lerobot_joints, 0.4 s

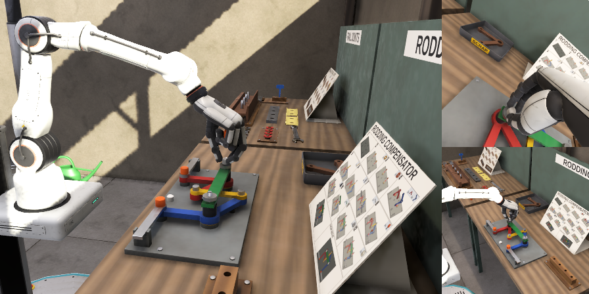R joints -3 4 104 -15 41 -3, 660 38 971, 0 0 -100, 100 -3 0, 11, tips 21 50 177, 34 83 178, 9 82 178, -14 59 85, -31 58 76. Torso joints 378. Base. Camera 794 -997 1341, -13 94 -31, 99 14 2
{"j1.pos": -2.6, "j2.pos": 3.9, "j3.pos": 103.7, "j4.pos": -15.4, "j5.pos": 41.4, "j6.pos": -3.2, "grip.pos": 8, "thumb_x.pos": 21.1, "thumb_y.pos": 50.1, "thumb_z.pos": 176.9, "index_x.pos": 33.7, "index_y.pos": 83.4, "index_z.pos": 178.4, "middle_x.pos": 8.7, "middle_y.pos": 82.3, "middle_z.pos": 178.0, "ring_x.pos": -14.0, "ring_y.pos": 59.4, "ring_z.pos": 84.6, "little_x.pos": -30.7, "little_y.pos": 57.6, "little_z.pos": 76.5, "t1.pos": 378.1, "forward.pos": 0.0, "left.pos": 0.0, "turn_left.pos": 0.0}

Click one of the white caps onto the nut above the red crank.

{"j1.pos": -2.6, "j2.pos": 3.9, "j3.pos": 103.4, "j4.pos": -15.5, "j5.pos": 41.8, "j6.pos": -3.4, "grip.pos": 10, "thumb_x.pos": 21.1, "thumb_y.pos": 49.1, "thumb_z.pos": 176.9, "index_x.pos": 33.8, "index_y.pos": 84.6, "index_z.pos": 178.3, "middle_x.pos": 8.7, "middle_y.pos": 83.4, "middle_z.pos": 178.1, "ring_x.pos": -13.9, "ring_y.pos": 59.2, "ring_z.pos": 84.1, "little_x.pos": -30.6, "little_y.pos": 57.4, "little_z.pos": 75.9, "t1.pos": 378.2, "forward.pos": 0.0, "left.pos": -0.2, "turn_left.pos": 0.0}
